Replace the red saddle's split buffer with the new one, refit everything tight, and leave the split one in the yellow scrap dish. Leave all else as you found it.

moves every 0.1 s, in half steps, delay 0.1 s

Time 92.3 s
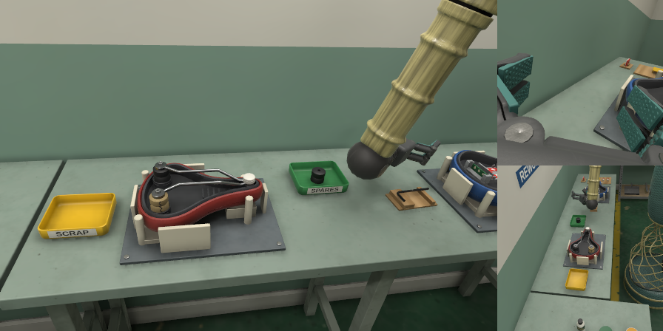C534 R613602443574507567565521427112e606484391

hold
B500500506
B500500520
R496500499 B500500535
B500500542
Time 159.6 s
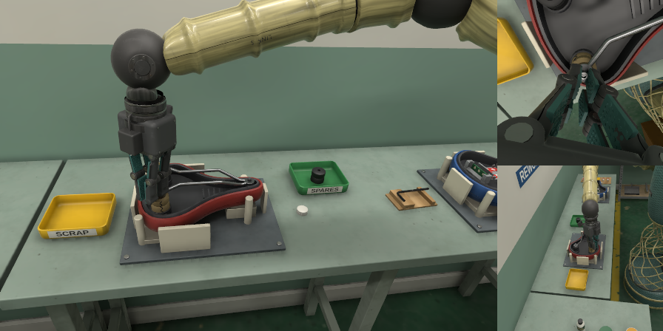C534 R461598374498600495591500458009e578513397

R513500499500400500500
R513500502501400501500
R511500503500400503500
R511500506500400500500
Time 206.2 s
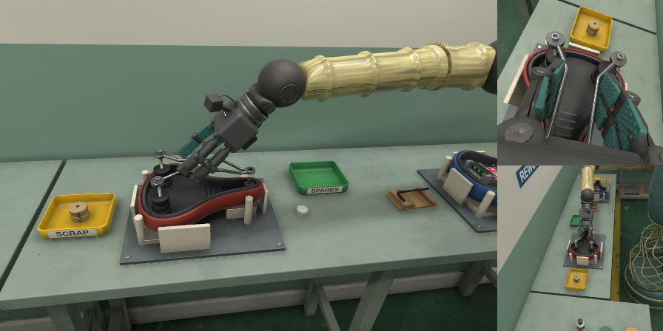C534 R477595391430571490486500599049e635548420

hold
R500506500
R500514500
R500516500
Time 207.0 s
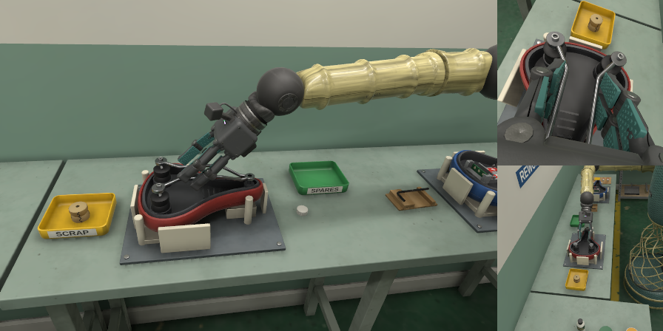C534 R477600391430570490486500599049e635551419

R500512500
R501510499
R501508499
hold
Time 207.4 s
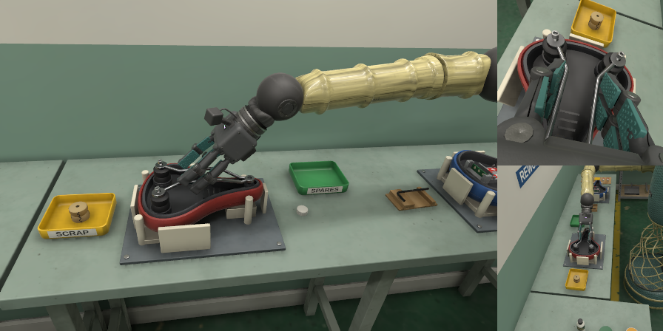C534 R477602391429570490486500599049e635552419

R500502500
hold
hold
R500500500499500499517
hold
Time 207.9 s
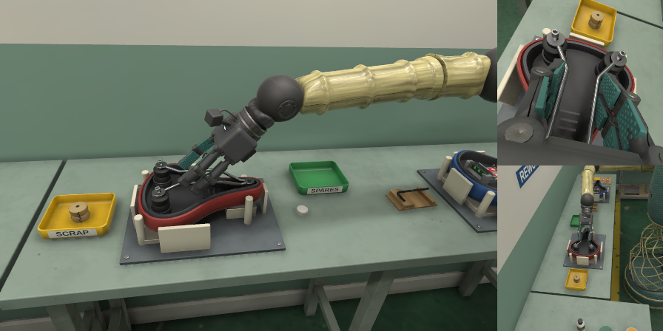C534 R477602391429570490486500599049e635552419

hold
hold
R499492499
R500480500
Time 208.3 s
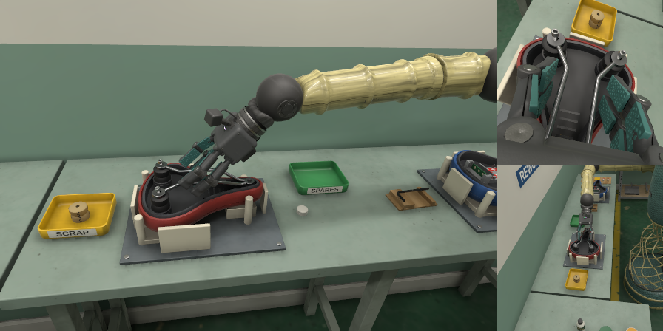C534 R477602391430570490486501599066e635552419

R498468504502490496500e492486500
R494462508503474492500
R489468512505460488500e466496498
R486482515506450486500e452520494
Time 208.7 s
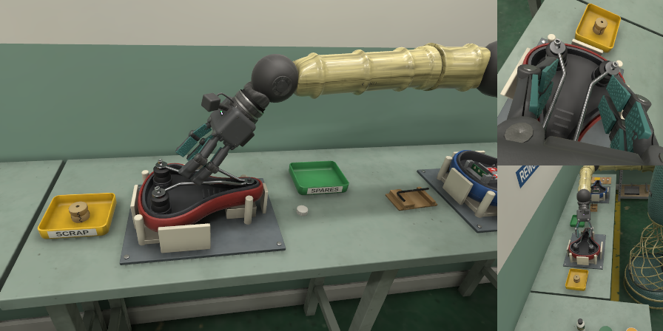C534 R476595393435574482473500596066e634549419

R483488517508444485500e435522491
R481490517511438482500e417506485
R476498516517428483500e396490480
R473500518521420484500e381472472
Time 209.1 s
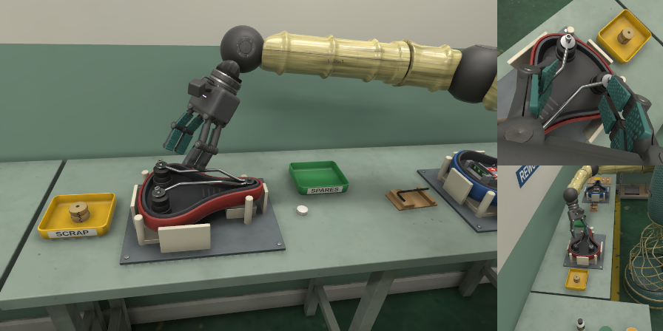C534 R473593396458583463433500575066e620552417

R471500518526414485500e369462461
R466496516532406488500e365456451
R464498511534402493500
R464498511537400499500
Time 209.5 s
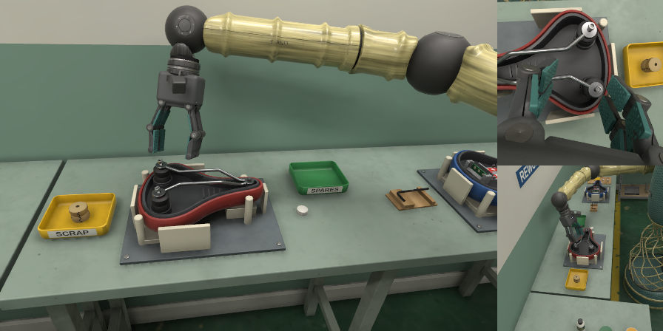C534 R466592400493593463401499515066e593546409

R468500510539398508500
R470498505537398515500
R474498501533402519500
R477498502527406521500
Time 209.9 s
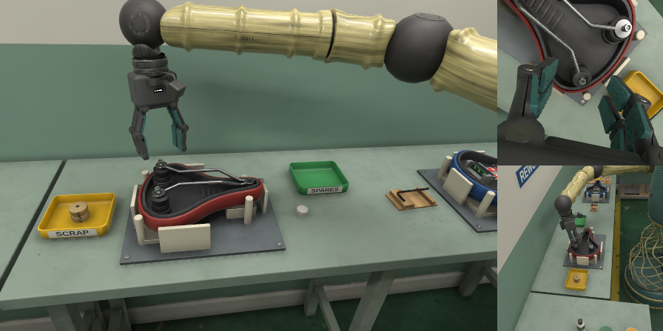C534 R459591402506599489419498441066e576537401

R484500501520426520500
R490498501510450515500
R496498501505474509500
R500500503
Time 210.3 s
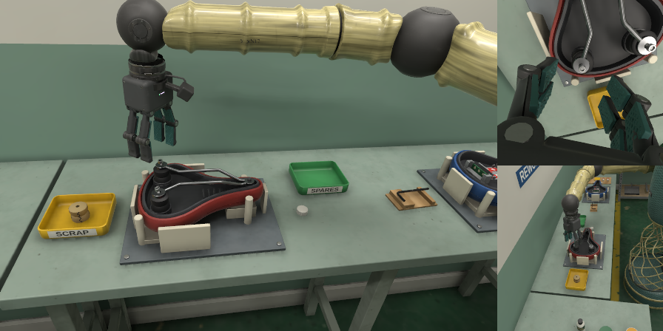C534 R456591402495600502458500409066e578535402

hold
R500500500500500500500
hold
R501500499500500500460
R501508499500500500460
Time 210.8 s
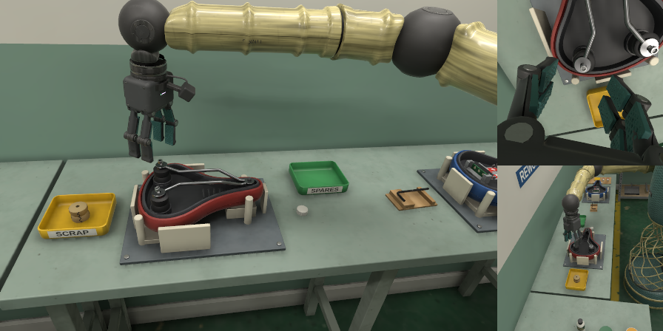C534 R456591402495600502459500409065e579535402

R501522501500500500460
R501528501500500500473
R500526500
R500516500
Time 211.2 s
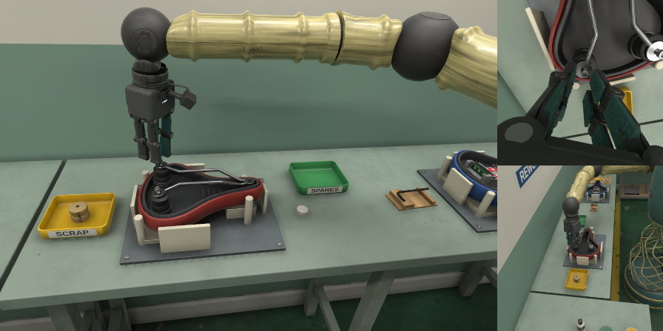C534 R456596402495600502459500409021e580538403

hold
hold
R501500501500518500479
R503500503500542500500
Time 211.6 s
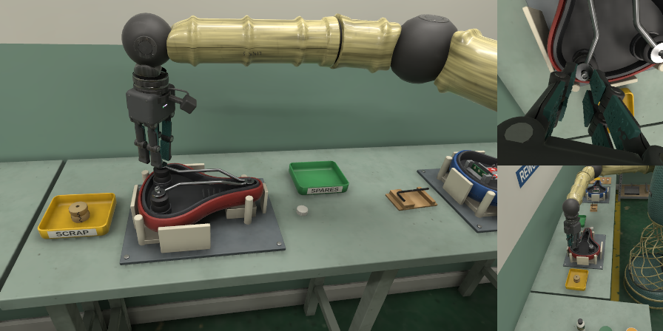C534 R456597402495600502457500410017e580538403

R505500506500568500500
R507502507499588499500
R509502508499598499500
R511502503499600499500e503498500
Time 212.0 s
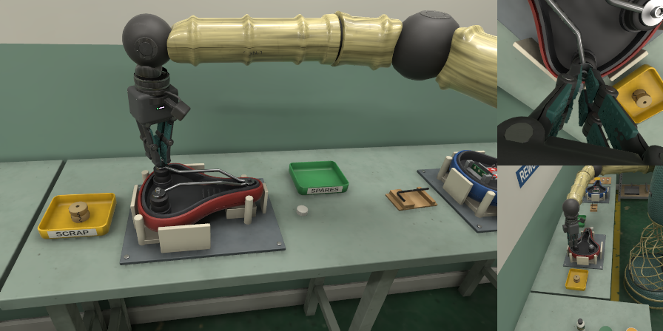C534 R458598404497600505416500446009e580537403

R513500502499600499500
R511500501500600497500
R511500498500600497500
R512500495501600499500
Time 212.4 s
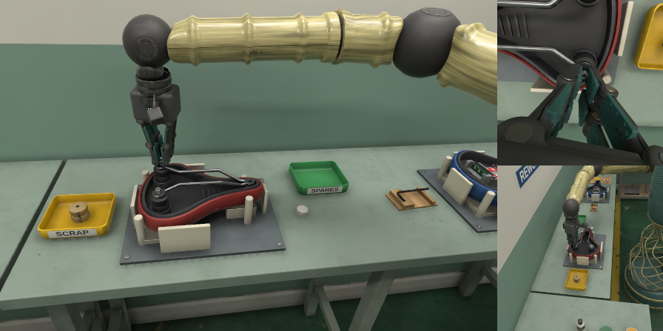C534 R460598404501600506402500520009e580535402

R512500495500600500500e499504501
R509500492499600499500e503504500
R506502489499600499500e499498499
R503500489499600499500e499496499
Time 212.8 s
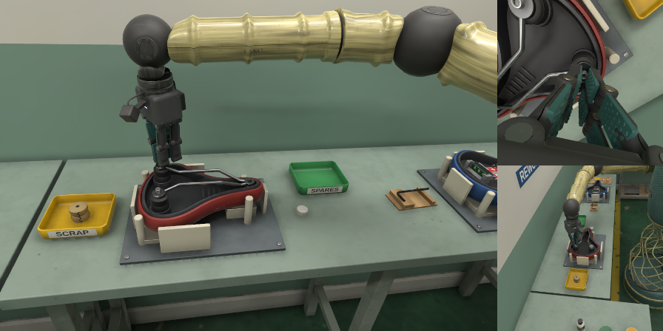C534 R463598403505600503444500583009e580535402

R503500489499600499500e500500500
R502500490500600497500
R499500487499600499500
R495500488501600499500e498452491
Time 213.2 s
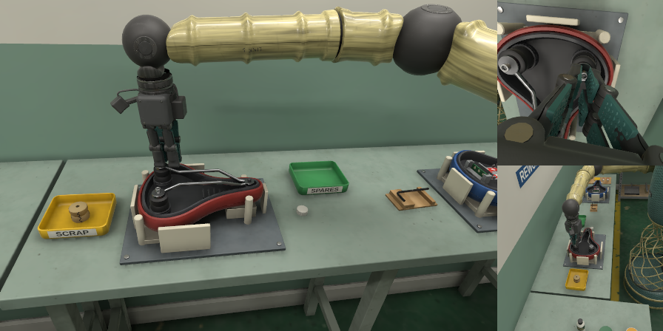C534 R463598400506600498517501599009e579534402

R494500490501600499500e495440488
R492496491500602500500e498466494
R491496492499602499500e499482496
R490498495499600499500
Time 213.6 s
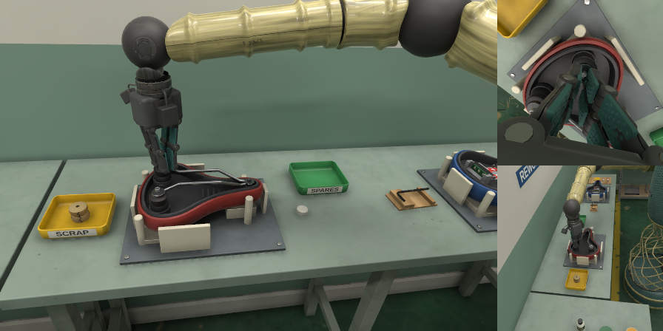C534 R461598398503600495581500559009e579526401

R490498498499600499500
R489498499499602499500
R490498501499602499500
R490498504499602499500
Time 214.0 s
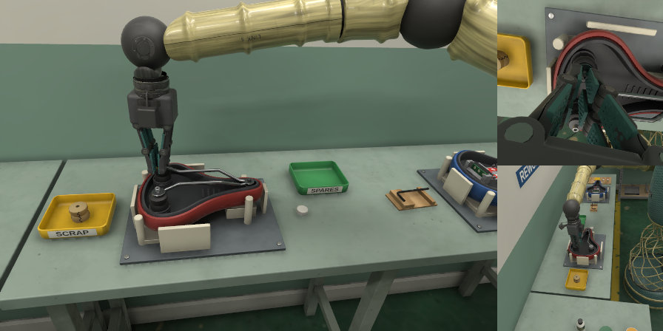C534 R459598397500600494599500486009e578522399

R491498505500600500500
R493498507500600500500
R494498508499600499500e494460484
R497498505500572500500
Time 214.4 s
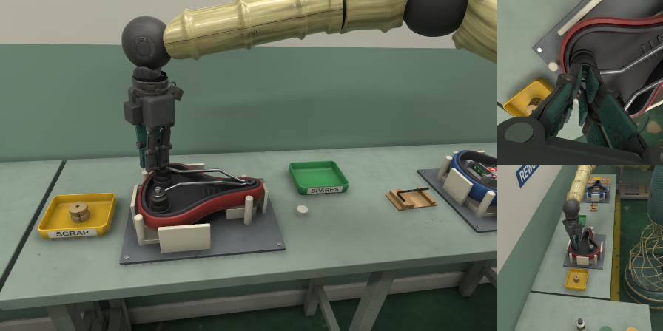C534 R457598399495600496562500422009e577517398

R500500503500530500500
hold
hold
R501496499
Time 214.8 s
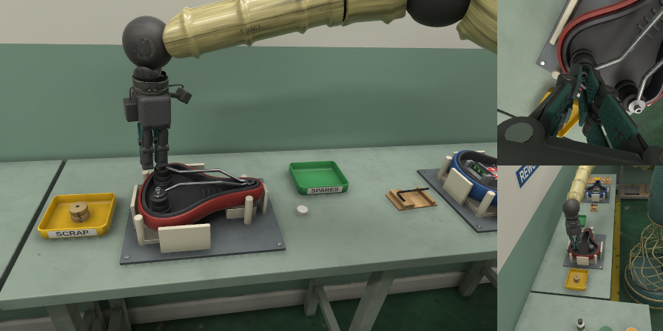C534 R456598399494600497543500410009e576513396

R501492499
hold
hold
hold
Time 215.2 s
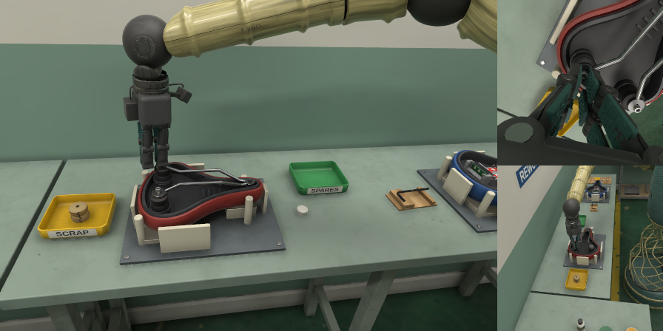C534 R456597399494600497543500410009e577512396

R501496499500484500510
R503496497500462500509
R506496495500434500500
R508500491501408501500
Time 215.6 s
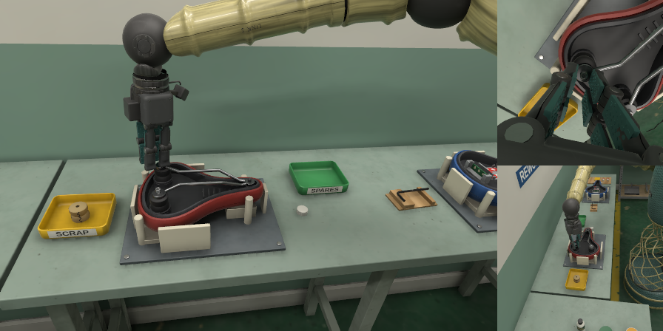C534 R457597399495600496560500420018e577513396

R509502492501398501500
R510500494500400500500
R510500496500400500500
R511500501501400501500
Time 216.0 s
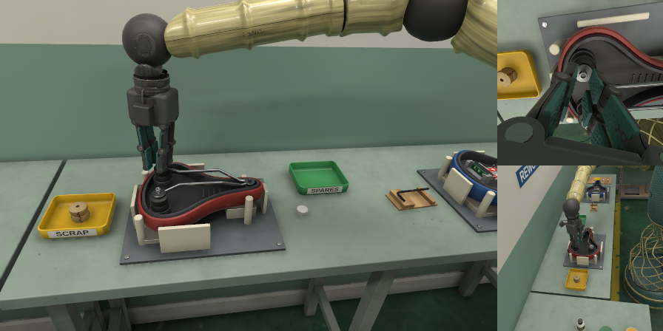C534 R459597397499600494599500484018e578519399

R513502502500400503500
R511500503499400501500
R510500505500400500500
R508500506501400501500
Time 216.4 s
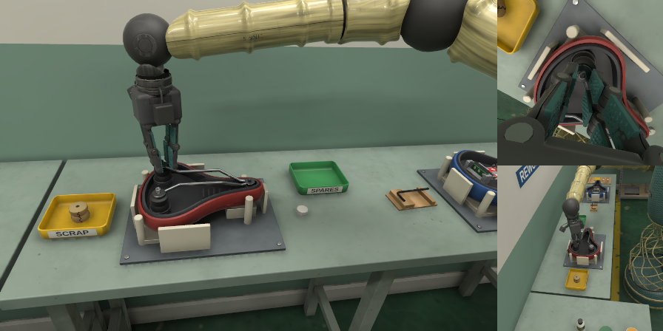C534 R462597398503600494582501557018e579523400

R508498509501400501500
R505498512501400501500
R502500511501400501500
R499500511501400501500
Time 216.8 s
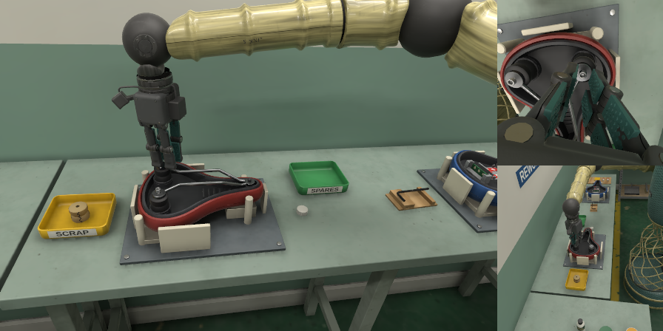C534 R463597400506600499519500598018e579526401

R499500511500400500500
R498500510500400500500
R495500510501402501500
R492500509501400501500
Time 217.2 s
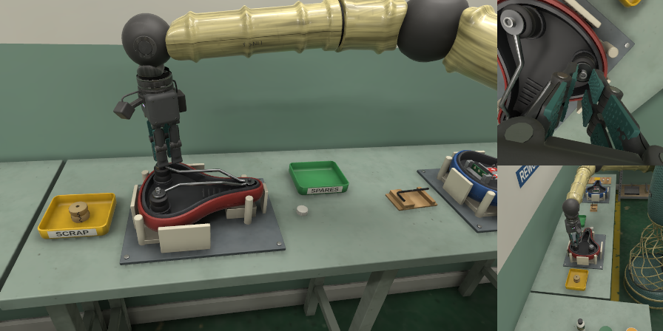C534 R462597403505600503446500584018e579528401

R490500506501400501500
R490500504501400501500
R490500504501400501500
R489500502500400500500
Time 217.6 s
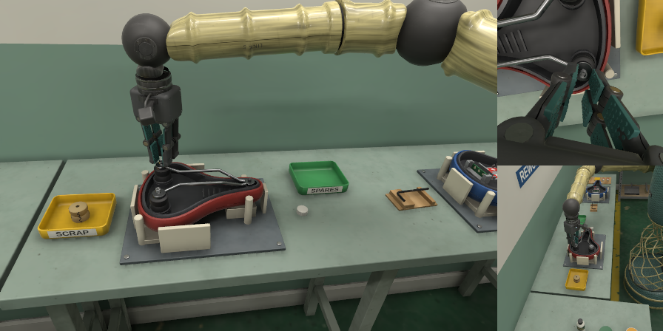C534 R460597404501600506403500523018e579530402

R487500498500400500500
R488498495501400501500
R489498494500400503500
R493500493500400503500
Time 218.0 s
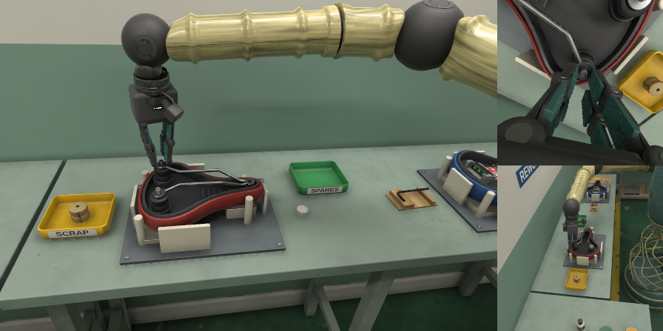C534 R458597404497600505414500449018e579532402

R495502491501402501500
R494502490501406501500
R495502491500434500500
R499502496500472500500
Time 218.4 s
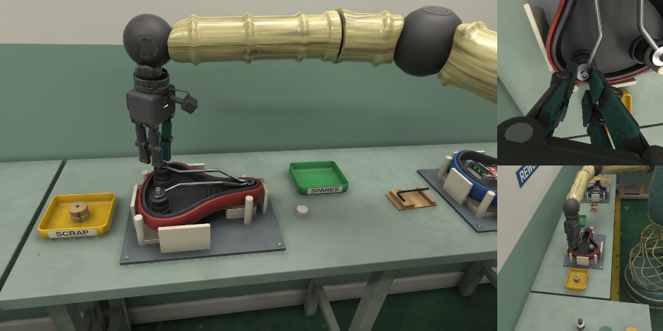C534 R456598402494600502468500405018e580535402

hold
hold
R500498503500516500482
R501500504500538500500
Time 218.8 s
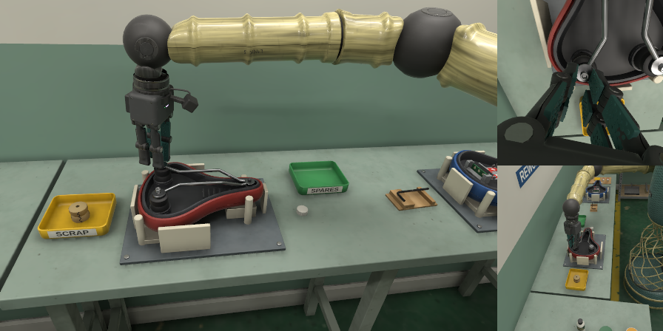C534 R456598402494600501473500404018e580535402

R504500504499564499500
R507500507499588499500
R508500509500598497500e497490497
R508500506500600497500e497494497
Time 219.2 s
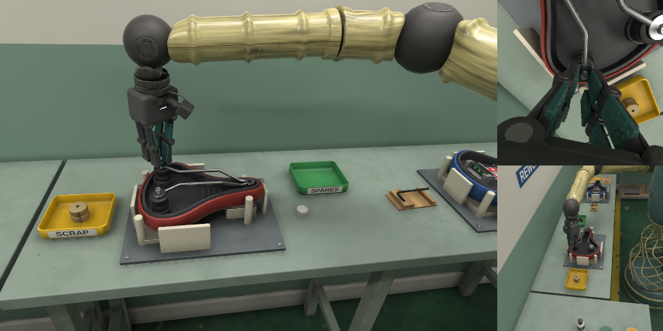C534 R457598403496600504427499432009e580533402

R511500506500600500500
R513498502500600500500
R513498499500600497500
R511498498500600497500
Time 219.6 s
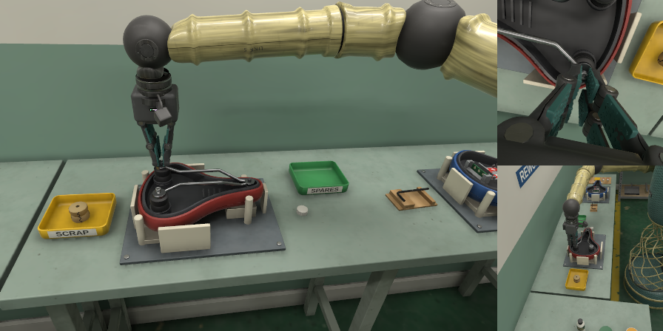C534 R460598404500600506400499502009e580532402

R512498495499600499500
R510498494499600499500
R509498492499600499500
R508498491499600499500
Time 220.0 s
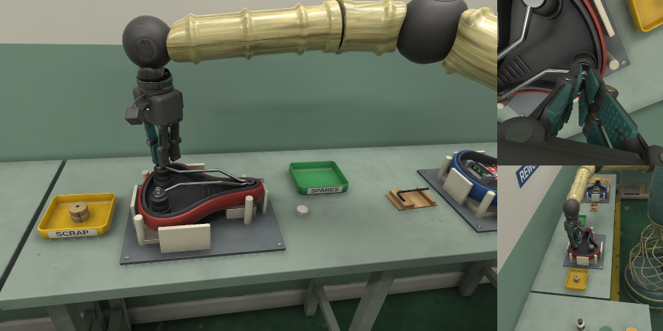C534 R462598403504600504437500577009e579528401

R506498489499600499500
R503498489499600499500e499496499
R501498489499600499500e499496499
R498498489499600499500e499496499
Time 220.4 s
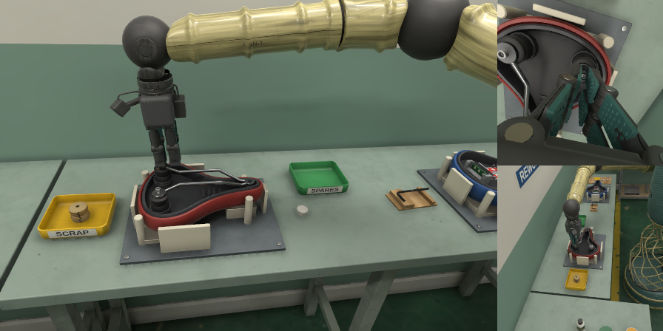C534 R463598401506600500498500600009e579527401

R496498487499600499500
R495498488500600500500
R492498491500600500500
R491498492499600499500
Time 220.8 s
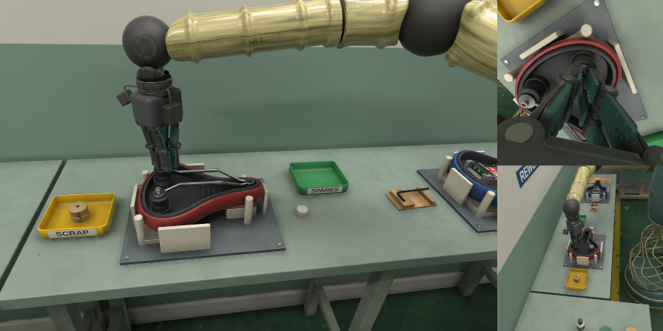C534 R462598398504600496568500573009e579525401

R490498495499600499500
R489500497500600497500
R489500499500600497500
R490500501501600499500
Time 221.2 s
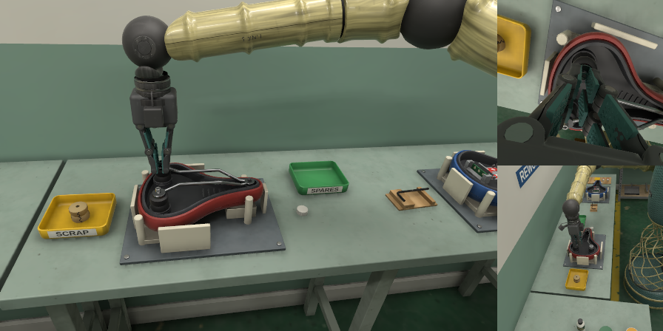C534 R460598397500600493600500505009e578522400

R490500504500600500500
R491500505499600499500
R493500507499600499500
R494500508500598500500
